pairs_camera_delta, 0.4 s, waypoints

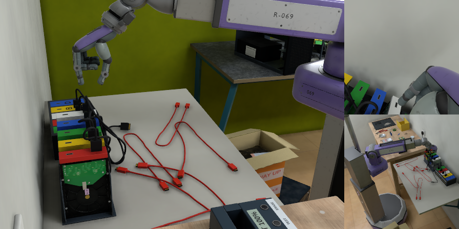R -199 -86 968, 0 96 27, -99 4 -13, 14, tips 15 25 122, 15 71 123, 6 36 87, -9 32 79, -18 32 70. Base. Camera 604, 2 -90 -43

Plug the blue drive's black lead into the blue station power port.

position x=+10 y=-26 z=+54 rotation rx=-2.6 ry=+27.1 rz=+14.8 grip=-1 thumb thumb_x=+0 thumb_y=-1 thumb_z=+0 index index_x=+0 index_y=+0 index_z=+0 middle middle_x=+0 middle_y=+0 middle_z=+0 ring ring_x=+0 ring_y=+0 ring_z=-1 little little_x=+0 little_y=+0 little_z=+0 | base forward=+0 left=+0 turn_left=+0.0
